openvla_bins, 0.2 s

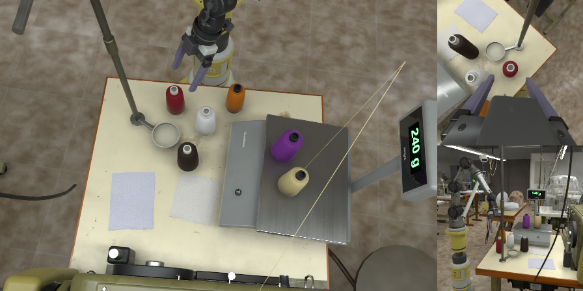R -90 -183 980, -39 53 75, -57 -78 26, 71. Camera 1013, 5 -35 -94

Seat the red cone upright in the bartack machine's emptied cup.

126 130 133 128 128 128 226
